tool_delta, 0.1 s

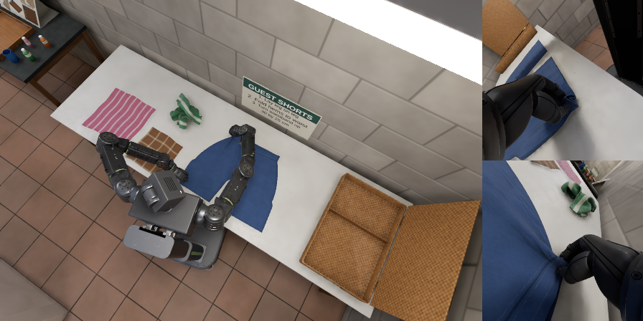R -1 1570 746, 4 100 7, -84 0 53, 2, tips 13 38 101, 18 51 104, 3 53 104, -11 50 102, -23 52 92. L -323 1570 441, 0 100 0, -85 0 53, 1, tips 14 -38 100, 18 -52 105, 3 -51 103, -10 -50 102, -23 -51 92. Base. Camera 1583, 3 94 34, 100 -3 0

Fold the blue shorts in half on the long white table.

R500499501500500500498t503520489i499485495m501493497r500498500l500498500 L500499503500500500499t503481490i498516494m501506498r500501500l500502500
